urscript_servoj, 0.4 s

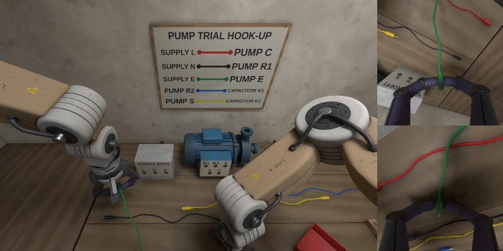R joints 90 -3 -128 114 -62 -21 141, 266 -124 785, 13 -7 -99, 44 90 0, 20, tips 0 -18 130, 0 18 130. L joints 118 17 -125 119 -60 3 125, 360 198 931, 13 7 -99, -48 88 0, 5, tips 0 12 130, 0 -10 130. Torso joints 512. Base. Head 0 40. Camera 103 0 1393, 76 0 -65, 0 -100 0
servoj([1.5644, -0.0556, -2.2338, 1.9844, -1.0794, -0.3654, 2.4584]) # right
rq_move(216) # right
set_thumb([0.000, -0.018, 0.130]) # right
set_index([0.000, 0.018, 0.130]) # right
servoj([2.0547, 0.2958, -2.1875, 2.0738, -1.0439, 0.0552, 2.1844]) # left
rq_move(245) # left
set_thumb([0.000, 0.012, 0.130]) # left
set_index([0.000, -0.010, 0.130]) # left
set_torso([0.512])
set_base([0.000, 0.000, 0.0000])
set_head([-0.0015, 0.6994])

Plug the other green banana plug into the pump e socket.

servoj([1.5128, -0.0352, -2.2095, 1.9561, -1.1119, -0.3959, 2.4255]) # right
rq_move(215) # right
set_thumb([0.000, -0.019, 0.130]) # right
servoj([2.0550, 0.2958, -2.1874, 2.0729, -1.0440, 0.0563, 2.1836]) # left
rq_move(255) # left
set_thumb([0.000, 0.003, 0.125]) # left
set_index([0.000, 0.005, 0.120]) # left
